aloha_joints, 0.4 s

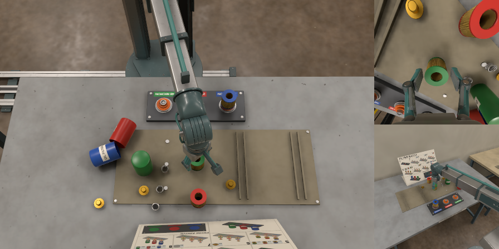R joints -14 85 144 138 0 -85 -26, 768 175 44, 0 0 -100, 64 -77 0, 63. Torso joints 698. Base. Camera 1167 167 1167, -42 -2 -91, 0 100 -2
[-0.238, 1.490, 0.144, 0.138, 0.003, -1.492, -0.461, 0.66, 0.698, 0.000, 0.000, 0.000]

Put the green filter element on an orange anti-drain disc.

[-0.238, 1.487, 0.144, 0.138, 0.003, -1.489, -0.461, 0.44, 0.698, 0.000, 0.000, 0.000]
